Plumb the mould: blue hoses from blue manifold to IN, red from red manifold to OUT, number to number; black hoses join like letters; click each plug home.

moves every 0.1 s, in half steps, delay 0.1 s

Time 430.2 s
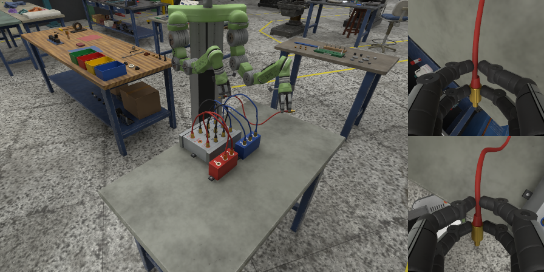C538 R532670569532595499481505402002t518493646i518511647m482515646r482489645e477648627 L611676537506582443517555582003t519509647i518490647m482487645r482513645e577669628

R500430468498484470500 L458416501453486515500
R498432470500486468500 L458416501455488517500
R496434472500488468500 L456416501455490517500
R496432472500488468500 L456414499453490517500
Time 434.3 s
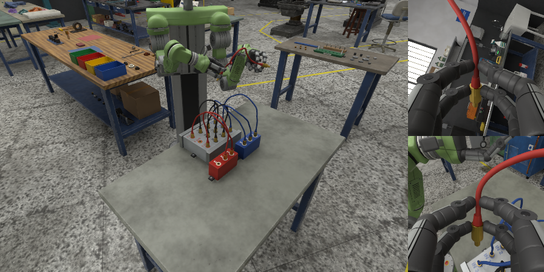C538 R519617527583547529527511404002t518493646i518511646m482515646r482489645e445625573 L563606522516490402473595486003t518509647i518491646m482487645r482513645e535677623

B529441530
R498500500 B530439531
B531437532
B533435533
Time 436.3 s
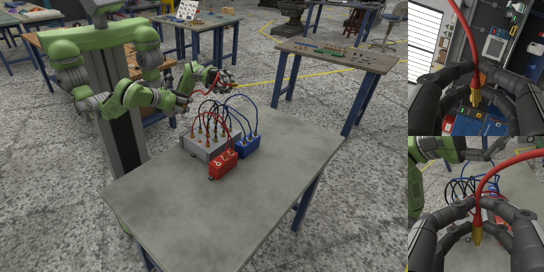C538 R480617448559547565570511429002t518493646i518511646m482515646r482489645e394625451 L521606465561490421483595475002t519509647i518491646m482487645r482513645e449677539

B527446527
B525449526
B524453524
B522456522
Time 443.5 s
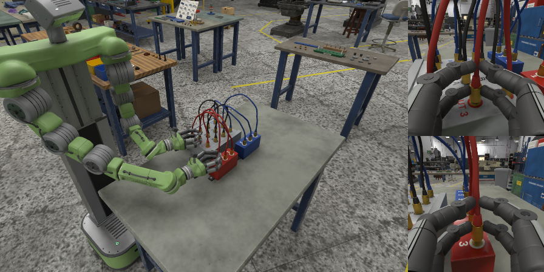C538 R513686450580497560560496420002t519493646i518511646m482515646r482489645e390672430 L491687491588501547547500412001t519510647i518493645m482487645r482513645e394693525

R500522500500500504500 L502518502498500504500
R500534500498500506500 L502530502498500506500
R502542500 L504540502498500506500
R502544500495500508500 L506546504497500508500
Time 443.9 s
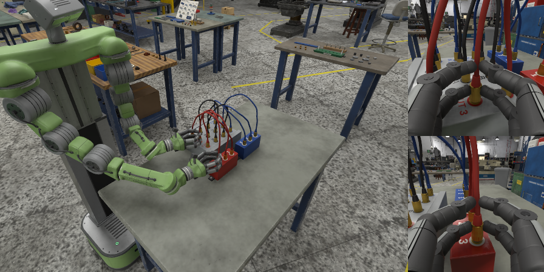C538 R513687450580498560560496420002t519493646i518511646m482515646r482489645e392671430 L491689491588502547547500412001t519510647i518493645m482488645r482511644e395693525

R504546500 L510538503t500453461i500553445m500553450r500448451
R506544500 Lt499454463i500553448m500551453r500449453
Lt499453462i500553447m500551452r500448452
R504540498499500508500 L512534503t499453461i500553445m500552451r500448451
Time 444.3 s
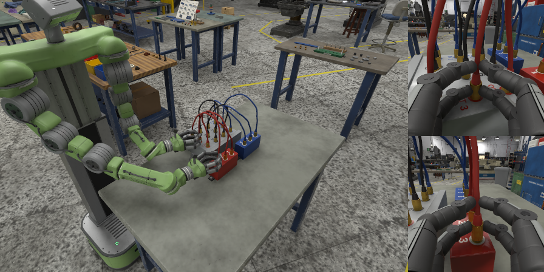C538 R513687450580498560560495420002t519493646i518511646m482515646r482489645e393670430 L491689490588502547547499412001t519510647i518493645m482489644r482511644e395693525

R500526498502500506500 L508518503502500504500m500552450r500448450
R498510498502500502500 L504502502504500500500
R498502500502500502500 L504496502
R498500500 L502492502
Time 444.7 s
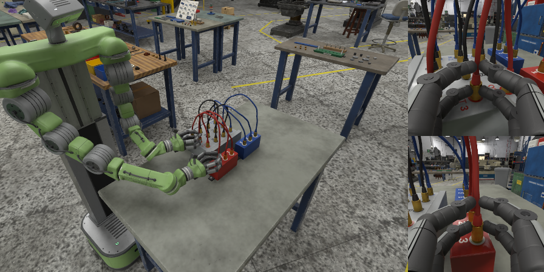C538 R513687450580498560560496420002t519493646i518511646m482515646r482489645e391672430 L491689490588502547547500412001t519510647i518493644m482489644r482511644e394693525

R496500500
R496500500
hold
hold
R498514500 L502498502
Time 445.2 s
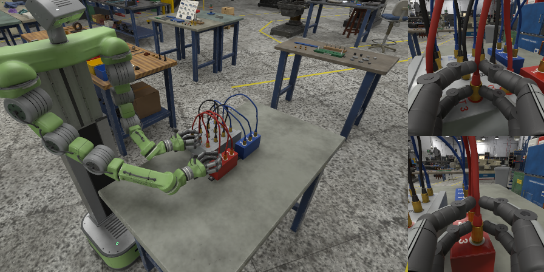C538 R514687450580498560560497420002t519493646i518511646m482515646r482489645e390672430 L491689490588503547547501412001t519510647i518493644m482489644r482511644e394693526

R500528500498500504500 L502502502
R500540500496500506500 L502504502
R502550500495500508500 L504506502
R502550500
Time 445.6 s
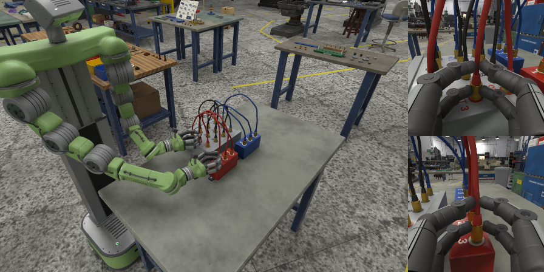C538 R514687450580498560560497420002t519493646i518511646m482514646r482488645e391671430 L491689490588502547547500412001t519510647i518493644m482489644r482512644e394693526

R504540500
hold
R500538500m500445448
R496520500500502502500 L506502502
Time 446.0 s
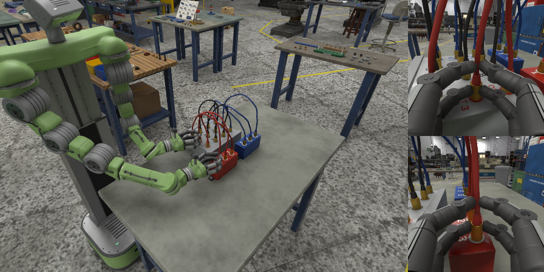C538 R514689450580499561561497420002t519493646i518511646m482514645r482488645e393671430 L490689490588502547547500412001t519510647i518493644m482490644r482512644e394693526

R494500500502502500500 L506500502
R494494500502500500500 L506498502
R494490500
hold
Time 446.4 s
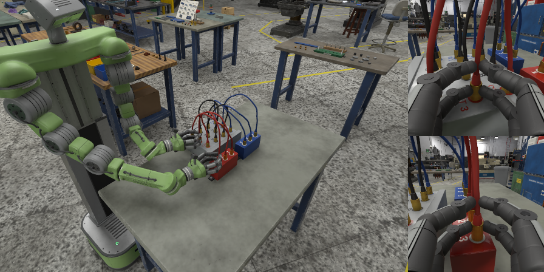C538 R514688450580499560560498420002t519493646i518511646m482515645r482489645e390672430 L491689490588502547547501412001t519510647i518493644m482489644r482511644e394693526

hold
R496490500500500498500
hold
L502498502
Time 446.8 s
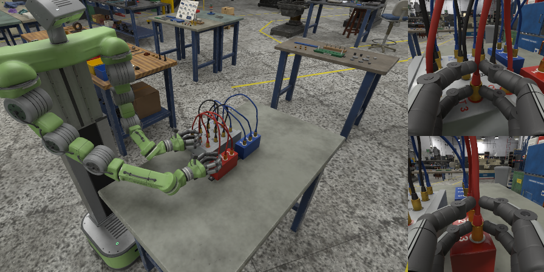C538 R513688450580498560560497420002t519493646i518511646m482515646r482489645e390673430 L491689490588503547547501412001t519510647i518493644m482489644r482511644e394693526

Rt500543463i500444442m500445448r500552449 Li500553446m500551451r500448451
Rt500530478i500455464m500456468r500541469 Lt499467477i500541468m500540471r500460471
R494490498t500497496i500489492m500491494r500506495 L500498502t500499495i500507494m500505496r500494496
Rt500470501i500525500m500521501r500475502 Lt500526499i500471502m500475502r500525502
R492490495t500467500i500532500m500527500r500470501 L496498500t499531499i500463502m500469502r500531502
R481492489t500469501i500536501m500531501r500467501 L482496493t500529501i500463503m500465502r500534502
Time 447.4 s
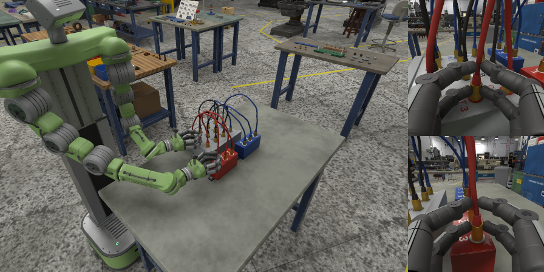C538 R513688450580498560560497420009t518486645i518511644m482516645r482485645e389673430 L491689490588503547547501412006t519515645i518492643m482487643r482514644e394693526

R467492480t500489500i500517500m500515500r500485500 L467494486t500511501i500483501r500515501
R454486471i500504500m500503500r500497500 L449488481i500496500m500476500r500503500
R444478466t500502501 L439480476m500484499r500497500
R440462460 L440460474t500499500m500495500
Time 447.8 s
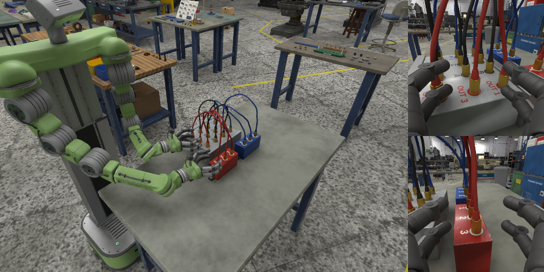C538 R508686446580498560560497420068t518458646i518542646m482543646r482457646e384676429 L486688487588502547547500412066t519541647i518459647m482456646r482543647e395693526

R442448460t500501500 L445442476500498500500m500506501e511500487
R450442465r500501500 L453436483m500510501e509502485
R456448469500500500500 L461442487m500509501
R466456476 L469450490
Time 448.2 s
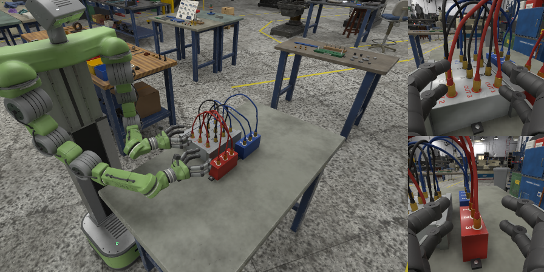C538 R497677438580499560560497420065t518460647i518541646m482541646r482459647e374679428 L474678483588502547547500412065t519540647i518459647m482455646r482541646e397693525

R473464482 L474460492
R485478491500498498500 L484476497
hold
R498498502
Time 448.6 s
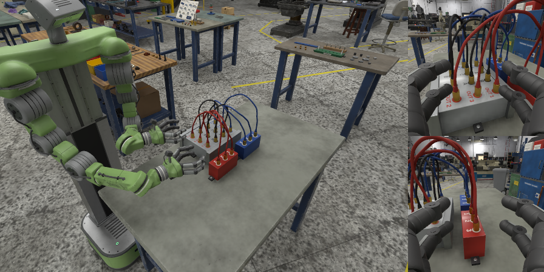C538 R491670434580499560560497420065t518460647i518541646m482541646r482460647e371679428 L469670481588502547547500412065t519540647i518459647m482460647r482541646e398692523

hold
hold
hold
L506514496500498500500t500494500i500506500m500506500r500494500
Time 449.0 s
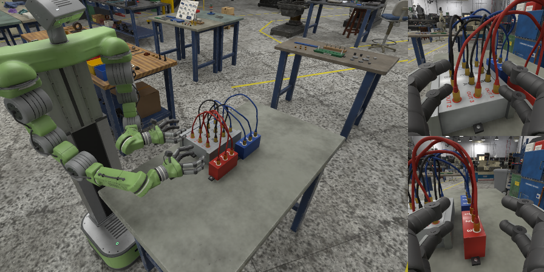C538 R491670434580498560560497420065t518460647i518541646m482541646r482460647e371679427 L469670481588502548548500412065t519540647i518459647m482460647r482541646e398692523

L516530493500494500500t500489500i500511500m500511500r500489500
L524540494500490502500t500488500i500512500m500512500r500488500
L528542496500488504500t500488500i500512500m500512500r500488500
L532542502502488504500i500512500m500511500r500488500
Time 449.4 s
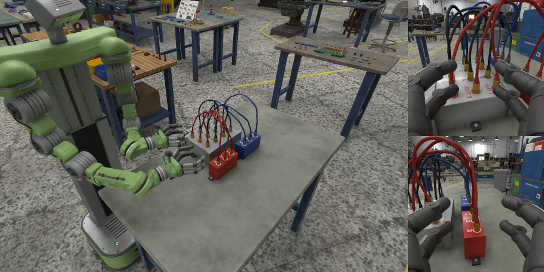C538 R491670434580498560560497420065t518460647i518541646m482541646r482460647e371679427 L474677480585503553553501415040t519528647i518471647m482471647r482529647e399693518

L536540506502486504500t500487496i500518495m500518495r500482495
L537534514500486504500t500498500i500502500m500502500r500499500
L541528519500484504500t500497499i500504499m500504499r500496499
L540522525500486504500t500484494i500523490m500523490r500477491
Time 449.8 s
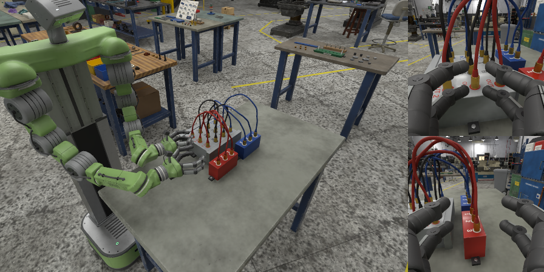C538 R491670434580498560560497420065t518460647i518541646m482541646r482460647e371679427 L482685483578504562562503422023t519520646i518481646m482481646r482520645e401693513

L540516529500490502500t500500501i500499501m500499501r500501501
L536510530
L530506528m500486505
L525502524
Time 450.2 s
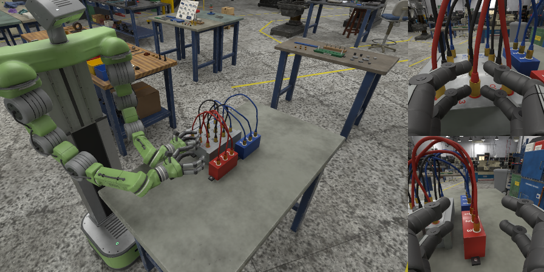C538 R491670434580498560560497420065t518460647i518541646m482541646r482460647e371679427 L490687488575505566566504425021t519519646i518482646m482482646r482518646e403693512

L519500517
L509500509
Li500499500
hold
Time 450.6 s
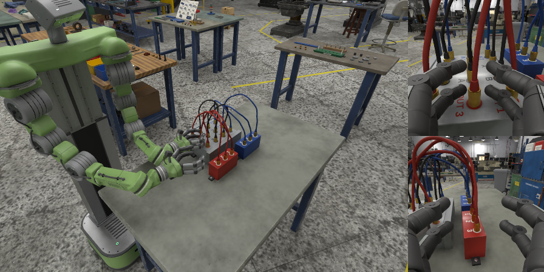C538 R491670434580498560560497420065t518460647i518541646m482541646r482460647e371679427 L493688491575505566565504424024t519520647i518480646m482480646r482520646e403694513

hold
L496498502
hold
L496498502
hold
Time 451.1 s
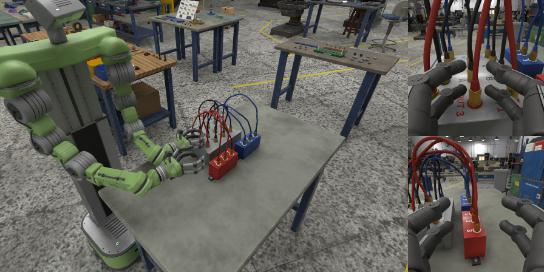C538 R491670434580498560560497420065t518460647i518541646m482541646r482460647e371679427 L493688491575505565565504424024t519520647i518480647m482480646r482520646e402694513

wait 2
Lt500494500i500505500m500504500r500496500
hold
Li500505500m500504500r500496500
Lt500494500i500505500m500505500r500496500
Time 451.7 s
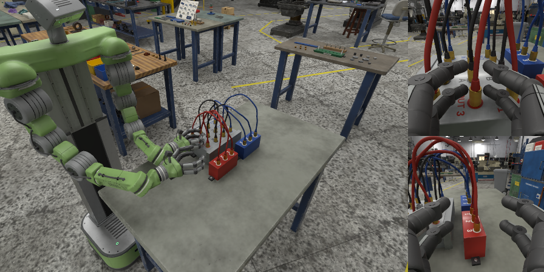C538 R491670434580498560560497420065t518460647i518541646m482541646r482460647e371679427 L493688491575505565565504424015t519515647i518484647m482483646r482517646e402694513

Lt500495500i500505500r500496500
Lt500495500i500505500m500500501r500496500
Lt500494500i500505500m500499500r500501500
Lt500494500i500505500r500501500
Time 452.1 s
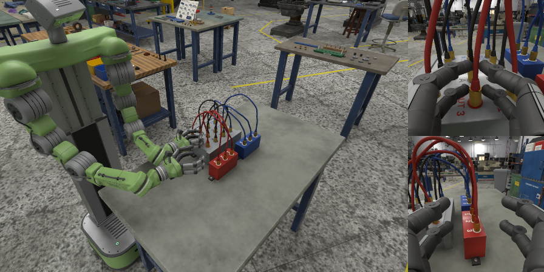C538 R491670434580498560560497420065t518460647i518541646m482541646r482460647e371679427 L493688491575505565565504424005t519510647i518488647m482484647r482515647e402694513

Lt500493499i500506500
Lt500497499i500507499
Lt500487494i500516493m500516494r500485495
Lt500469480i500540472m500540476r500461476
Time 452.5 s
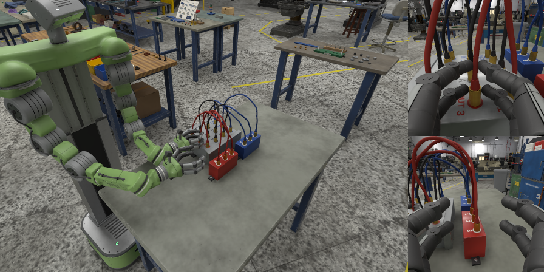C538 R491670434580498560560497420065t518460647i518541646m482541646r482460647e371679427 L493688491575505565565504424004t519509649i518489648m482483647r482516647e402694513

Lt500456464i500554448m500554453r500447454
Lt500454459i500556440m500555446r500446446
Lr500446447
Li500556441m500554447
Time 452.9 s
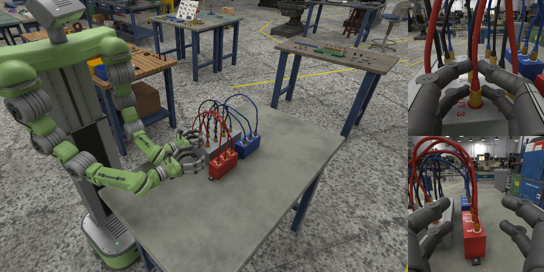C538 R491670434580498560560497420065t518460647i518541646m482541646r482460647e371679427 L493688491575505565565504424002t519507646i518489646m482487645r482513645e402694513

Lt500456462i500556442m500554448r500446448
hold
Li500556443
L498496500
L498494500
L498492500
hold
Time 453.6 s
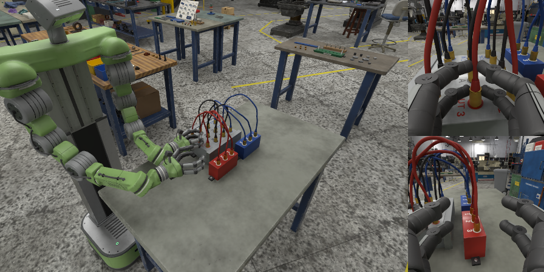C538 R491670434580498560560497420065t518460647i518541646m482541646r482460647e371679427 L493688491575505565565504424002t519507646i518489646m482487645r482513645e402694513

hold
L498496500t500460469i500552452m500551456r500450456
L498498500t500485489i500529481m500527483r500473483
Lt500520500i500487499m500489500r500512500
Lt500532500i500471500m500474501r500527501
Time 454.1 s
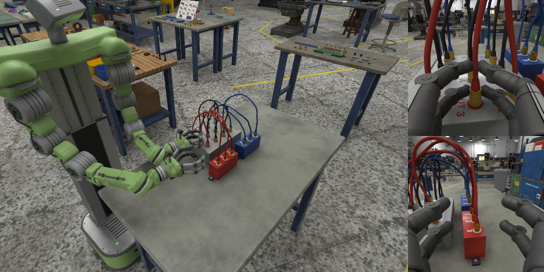C538 R491670434580498560560497420065t518460647i518541646m482541646r482460647e371679428 L493688491575505565565504424004t519510645i518490645m482486645r482514645e402694513

L494498496t500535501i500464501m500470501r500531501
L487498491t500521500i500475501m500477501r500523501
L473496482t500506500i500491500m500489500r500508500
L464490472m500494500r500503500
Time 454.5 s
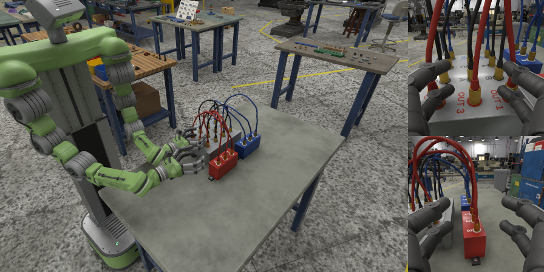C538 R491670434580498560560497420065t518460647i518541646m482541646r482460647e371679427 L491687489575505565565504424068t519542646i518458646m482459646r482541646e403693513

L452478461t500498500m500499500r500499500
L445466454t500499500i500501500m500501500
L441452452m500502500
L445442454
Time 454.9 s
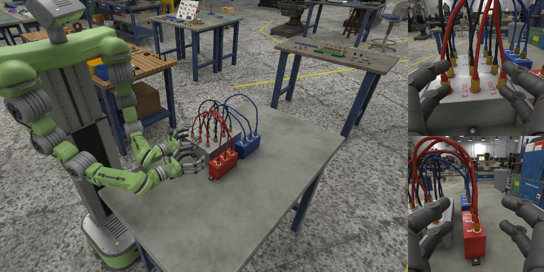C538 R491670434580498560560497420065t518460647i518541646m482541646r482460647e371679427 L480681480576505565565504424065t519541646i518459646m482458646r482541646e403692509

L451440459
L460446467
L477466482500498500500
L490486495
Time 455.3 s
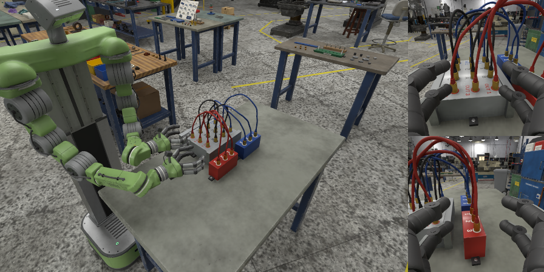C538 R491670434580498560560497420065t518460647i518541646m482541646r482460647e371679427 L472671473576505565565504424065t519541646i518459646m482459646r482541646e403690503

L498498502
hold
hold
hold
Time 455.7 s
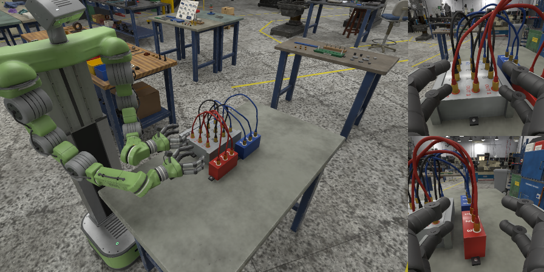C538 R491670434580498560560497420065t518460647i518541646m482541646r482460647e371679427 L472670473575505566566504425065t519541646i518459646m482459646r482541646e403689502

hold
hold
hold
hold
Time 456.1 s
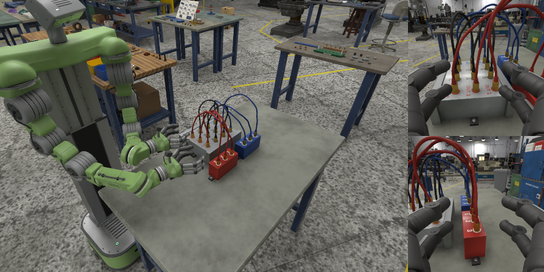C538 R491670434580498560560497420065t518460647i518541646m482541646r482460647e371679427 L472670473575505566566504425065t519541646i518459646m482459646r482541646e404689502

hold
hold
hold
hold
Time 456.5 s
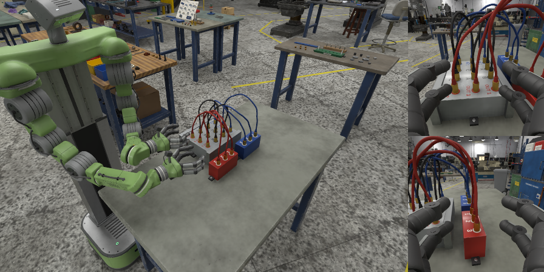C538 R491670434580498560560497420065t518460647i518541646m482541646r482460647e371679427 L472670473575505566566504425065t519541646i518459646m482459646r482541646e403689502

done
